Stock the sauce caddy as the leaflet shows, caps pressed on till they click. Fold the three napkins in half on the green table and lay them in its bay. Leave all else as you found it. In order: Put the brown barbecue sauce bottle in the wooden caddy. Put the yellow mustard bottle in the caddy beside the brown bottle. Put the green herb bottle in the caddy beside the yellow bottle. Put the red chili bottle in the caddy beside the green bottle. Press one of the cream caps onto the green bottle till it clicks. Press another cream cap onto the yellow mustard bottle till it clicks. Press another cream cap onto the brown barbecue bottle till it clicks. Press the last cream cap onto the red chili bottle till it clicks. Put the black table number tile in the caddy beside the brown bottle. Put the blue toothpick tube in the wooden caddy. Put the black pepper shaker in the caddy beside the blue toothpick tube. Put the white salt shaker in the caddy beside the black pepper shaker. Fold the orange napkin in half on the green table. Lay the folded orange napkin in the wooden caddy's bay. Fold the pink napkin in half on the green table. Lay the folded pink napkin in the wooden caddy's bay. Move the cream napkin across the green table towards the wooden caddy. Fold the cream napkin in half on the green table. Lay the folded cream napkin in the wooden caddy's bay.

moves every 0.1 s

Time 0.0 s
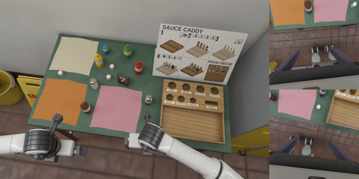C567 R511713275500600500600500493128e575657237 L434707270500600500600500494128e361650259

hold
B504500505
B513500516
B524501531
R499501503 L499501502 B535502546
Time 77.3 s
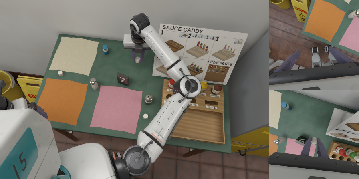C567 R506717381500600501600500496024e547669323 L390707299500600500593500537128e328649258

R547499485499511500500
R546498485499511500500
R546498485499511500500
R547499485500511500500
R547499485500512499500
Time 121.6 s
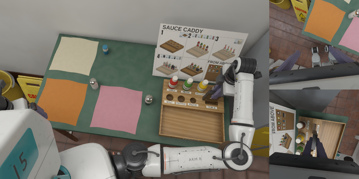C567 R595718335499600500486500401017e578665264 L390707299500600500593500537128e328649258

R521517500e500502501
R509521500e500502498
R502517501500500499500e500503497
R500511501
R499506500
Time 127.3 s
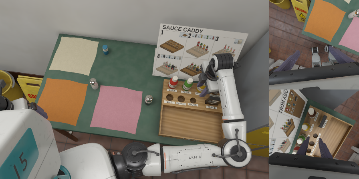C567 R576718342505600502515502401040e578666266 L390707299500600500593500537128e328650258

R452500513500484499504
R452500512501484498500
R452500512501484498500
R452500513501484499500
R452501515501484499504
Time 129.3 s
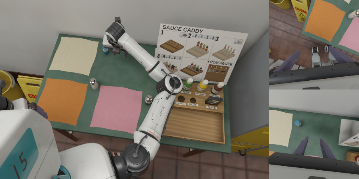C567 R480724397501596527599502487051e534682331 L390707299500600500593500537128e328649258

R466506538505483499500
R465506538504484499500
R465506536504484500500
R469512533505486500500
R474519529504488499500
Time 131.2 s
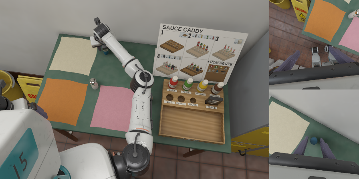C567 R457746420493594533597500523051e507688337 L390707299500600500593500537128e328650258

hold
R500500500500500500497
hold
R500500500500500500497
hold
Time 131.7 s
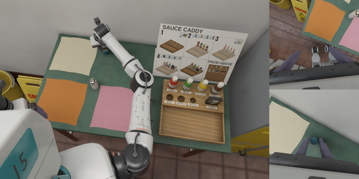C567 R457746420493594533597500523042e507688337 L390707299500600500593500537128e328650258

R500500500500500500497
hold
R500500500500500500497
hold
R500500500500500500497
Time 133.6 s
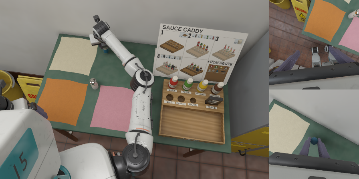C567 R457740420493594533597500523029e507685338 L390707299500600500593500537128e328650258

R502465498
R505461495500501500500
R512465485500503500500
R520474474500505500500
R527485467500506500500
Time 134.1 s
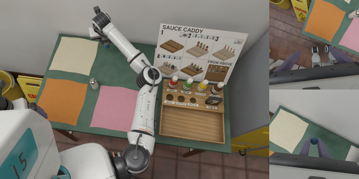C567 R463722413494594534598500518029e516678337 L390707299500600500593500537128e328650258

R529495462499507501500e543509487
R530500460499507501500
R531501461499507500500
R531501460498507500500
R531501460498507500500
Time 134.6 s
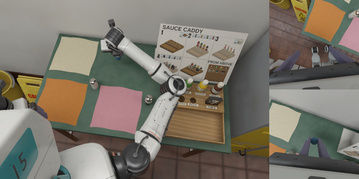C567 R480720392498594535600501505029e540682328 L390707299500600500593500537128e328649258

R531501460499507500500
R531501460499507500500
R531501460498507500500
R531500460499507500500
R531500460499507500500
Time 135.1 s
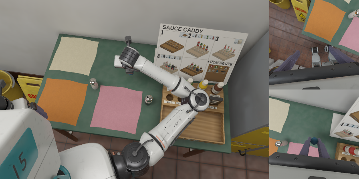C567 R497720370502594535600501492029e559679312 L390707299500600500593500537128e328649258

R531500461499507500500
R533501462498507500500
R535501464498508500500
R539501468499509500500
R542501472499509500500
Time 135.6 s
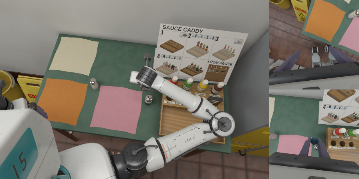C567 R517720350507594534597501477029e574671287 L390707299500600500593500537128e328649258

R545502477499509500500e512486446
R547502483499510500500
R548502489499511500500
R550502493499511499500
R550503495500511499500
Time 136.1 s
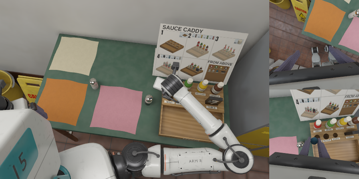C567 R543721342514594531591500459029e578664260 L390707299500600500593500537128e328649258

R550503496500511500500e498497473
R550502497500511500500e498499478
R550503497500511499500e498499483
R546506497500510499500
R538510497500508499500
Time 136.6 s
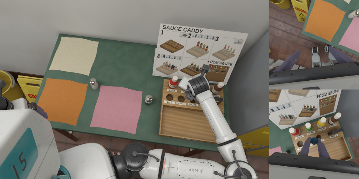C567 R570724340519594528581501441029e577663249 L390707299500600500593500537128e328649258

R524517498500505499500
R510521499
R503518500
R500512500500501500500
R500506500
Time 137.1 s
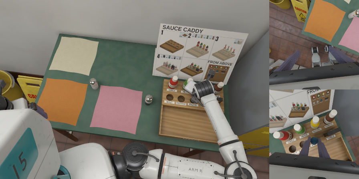C567 R577733339521594526578500437029e576662248 L390707299500600500593500537128e328649258

hold
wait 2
R500501500
R500502500
R500502500
R500502500
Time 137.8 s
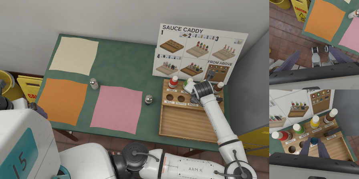C567 R577734339521594526578500437029e576662248 L390707299500600500593500537128e328649258

R500504500
R500505500
R500505500
R500505500e501505500
R500505500e501505499
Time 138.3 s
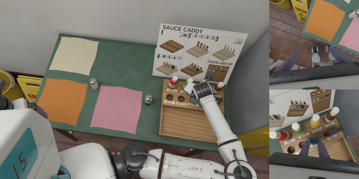C567 R577737339521594526578500437029e577663248 L390707299500600500593500537128e328649258

R500506500e500501501
R500506500
R500505500
R500505500
R500505500
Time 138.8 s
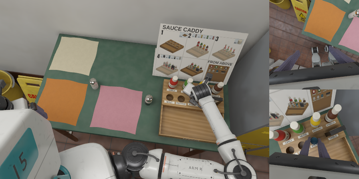C567 R577740339521594526578500437029e577664249 L390707299500600500593500537128e328649258

R500505500
R500505500
R500505500
R500504500
R500503500
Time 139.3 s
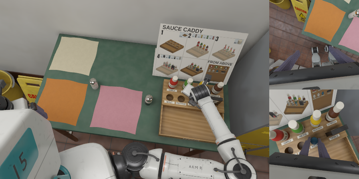C567 R577742339521594526578500437029e577664249 L390707299500600500593500537128e328649258

R500503500
R500504500
R500500500
hold
hold
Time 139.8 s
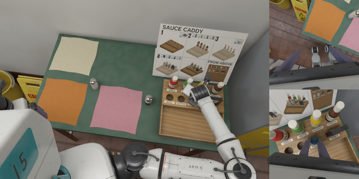C567 R577743339521594526578500437029e577663249 L390707299500600500593500537128e328649258

hold
R500500500500500500497
hold
R500500500500500500517
hold
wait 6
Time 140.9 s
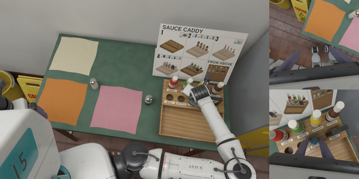C567 R577743339521594526578500437046e577663249 L390707299500600500593500537128e328649258

R500495499
R500489499
R499482499
R497476498
R490472498499498500500
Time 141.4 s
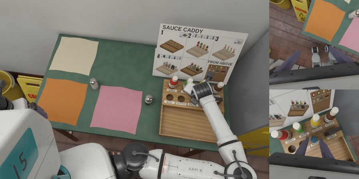C567 R576733339521594526578500437046e576662248 L390707299500600500593500537128e328649258

R482473499497496501503
R469483500495494503500e503504513
R457494502493492504506
R451500502492490504500
R450502502492490504506
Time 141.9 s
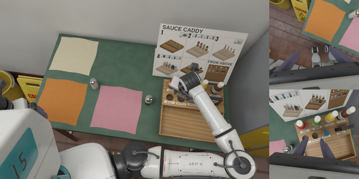C567 R555727339513598518586498450053e578663257 L390707299500600500593500537128e328649258

R450502502492490504500
R451502501492490504500
R451502501493490505500
R452502501493490505504
R455507501493491504500
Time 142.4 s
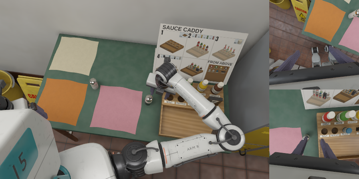C567 R528728339503600505594499467057e576668278 L390707299500600500593500537128e328649258

R462514502494493503500
R476522501496495502500
R490528500
R498527500
R500523500500500501500
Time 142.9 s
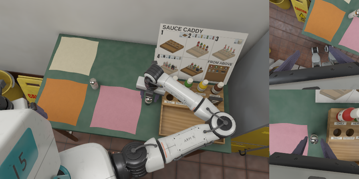C567 R519741340501600500596499473057e573672289 L390707299500600500593500537128e328649258

R500517500
R501511500
R500505500
R500501500
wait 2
R500500500500500500497
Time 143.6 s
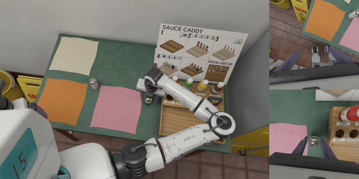C567 R519746340500600500596500473057e573672288 L390707299500600500593500537128e328649258

hold
hold
R500500500500500500497
hold
R500500500500500500497
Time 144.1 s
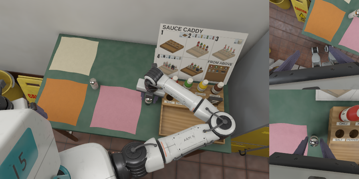C567 R519746340500600500596500473048e573672288 L390707299500600500593500537128e328649258

hold
R500500500500500500497
hold
R500500500500500500497
hold
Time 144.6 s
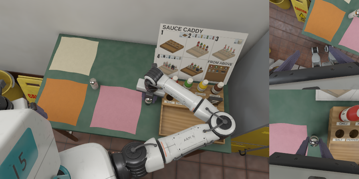C567 R519746340500600500596500473042e573672288 L390707299500600500593500537128e328649258

R500500500500500500497
hold
R500500500500500500497
hold
R500500500500500500497
hold
R500500500500500500497
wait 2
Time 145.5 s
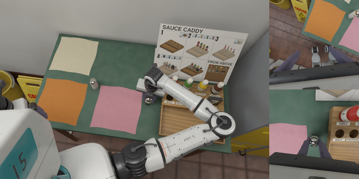C567 R519746340500600500596500473035e573672288 L390707299500600500593500537128e328649258

R500494500
R500487500
R500479500
R500473501
R503466500500501500500
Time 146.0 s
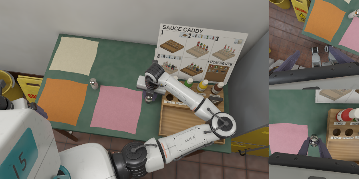C567 R519737340500600500596500473035e574672288 L390707299500600500593500537128e328649258

R508463500500502500500
R521470500500507500500e504499490
R535480501500511500500
R544490501500513500500
R547498501499514500500
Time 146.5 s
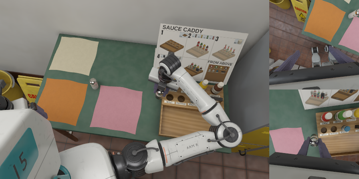C567 R533723340500600500591500459035e576669279 L390707299500600500593500537128e328649258

R548501501500515500500
R548501501500515499500
R545502501500514499500
R538506502500512499500
R525513501500508499500
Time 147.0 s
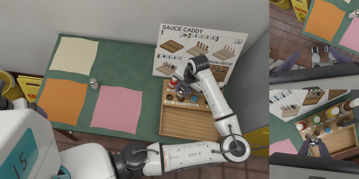C567 R558725341500600500577500436035e578665269 L390707299500600500593500537128e328649258

R512518500e501502494
R504516500
R501511500
R500506500500500500500
hold
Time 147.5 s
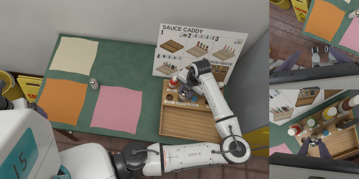C567 R561732341500600500575500433035e578666268 L390707299500600500593500537128e328649258

hold
hold
R499500500
R499501500
R500502500
R500503500
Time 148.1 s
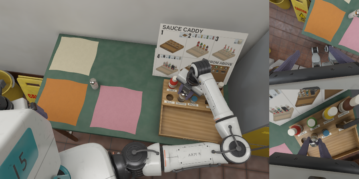C567 R561733341500600500575500433035e578666268 L390707299500600500593500537128e328649258

R500504500
R500504500
R500505500
R500505500
R500505500
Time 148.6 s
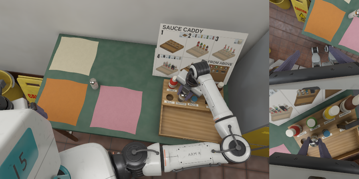C567 R561736341500600500575500433035e578666268 L390707299500600500593500537128e328649258

R500505499
R500505500
R500505500
R500505500
R500505500
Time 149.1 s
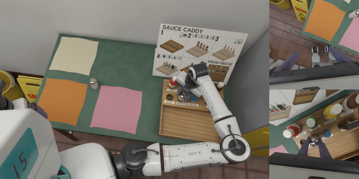C567 R561739341500600500575500433035e578665268 L390707299500600500593500537128e328649258

R500505500
R500505500
R500504500
R500503500
R500503500
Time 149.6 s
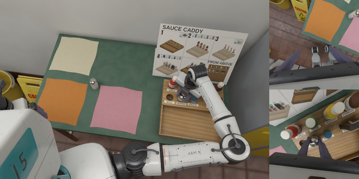C567 R561741341500600500575500433035e578665268 L390707299500600500593500537128e328649258

R500503500
R500503500
R500503500
R500504500
R500500500
hold
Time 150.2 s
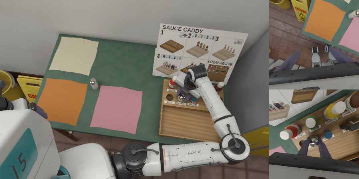C567 R561742341500600500575500434035e578665268 L390707299500600500593500537128e328649258

hold
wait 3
R500500500500500500516
hold
hold
hold
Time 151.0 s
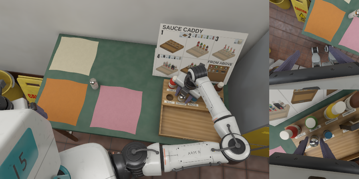C567 R561742341500600500575500434051e578665268 L390707299500600500593500537128e328649258

hold
hold
R500494500
R500487500
R500479500
R498473500
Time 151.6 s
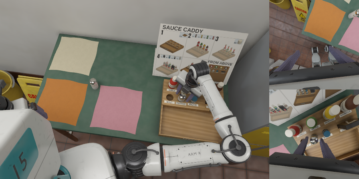C567 R561735341500600500575500433051e578665268 L390707299500600500593500537128e328649258

R492468500500499500500
R483468500500497500503
R469478502500494500500
R456490503500491500504
R450497503499489500500
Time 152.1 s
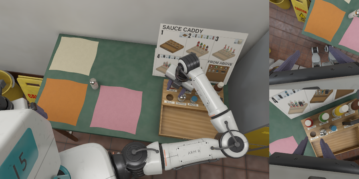C567 R545723342500600501582500442055e577666273 L390707299500600500593500537128e328649258

R448499502499489500504
R448500504500490501500
R449501506500490501500
R449502507500489501500
R449502509500489501500
